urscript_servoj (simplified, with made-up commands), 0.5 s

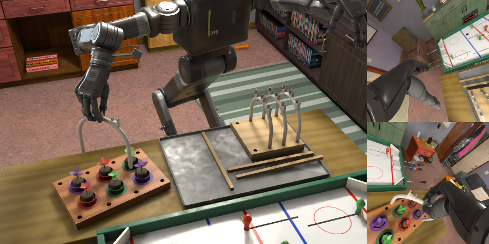R joints 82 88 -57 89 57 -88 49, 414 -651 298, 3 -4 -100, 59 -81 5, 8, tips 15 35 124, 24 58 125, 6 58 125, -10 43 56, -22 42 51. L joints 100 10 -48 66 47 -106 38, 599 81 426, 0 0 -100, -100 0 0, 96, tips 15 12 123, 21 -106 124, 4 -106 125, -13 -107 122, -28 -104 102. Torso joints 287. Base. Camera 1406 -931 979, -71 40 -58, 50 87 -2
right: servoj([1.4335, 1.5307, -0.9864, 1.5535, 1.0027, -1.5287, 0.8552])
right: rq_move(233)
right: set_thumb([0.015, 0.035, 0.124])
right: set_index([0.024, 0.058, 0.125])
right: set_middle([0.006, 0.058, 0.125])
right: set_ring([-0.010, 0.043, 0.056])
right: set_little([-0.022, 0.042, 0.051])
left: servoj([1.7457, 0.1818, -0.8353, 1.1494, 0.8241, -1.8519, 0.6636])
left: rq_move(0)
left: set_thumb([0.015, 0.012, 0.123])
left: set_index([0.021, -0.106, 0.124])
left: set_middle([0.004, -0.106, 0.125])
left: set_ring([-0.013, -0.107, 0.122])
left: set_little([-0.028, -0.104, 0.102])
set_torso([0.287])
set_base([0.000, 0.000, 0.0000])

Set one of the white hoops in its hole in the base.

right: servoj([1.4979, 1.4368, -1.1654, 1.2413, 0.8369, -1.4942, 1.0507])
right: rq_move(255)
right: set_thumb([0.016, 0.045, 0.121])
right: set_index([0.023, 0.053, 0.123])
right: set_middle([0.006, 0.054, 0.123])
right: set_ring([-0.010, 0.042, 0.056])
right: set_little([-0.021, 0.042, 0.051])
left: servoj([1.7465, 0.1807, -0.8320, 1.1486, 0.8220, -1.8541, 0.6617])
set_base([0.000, 0.000, 0.0002])
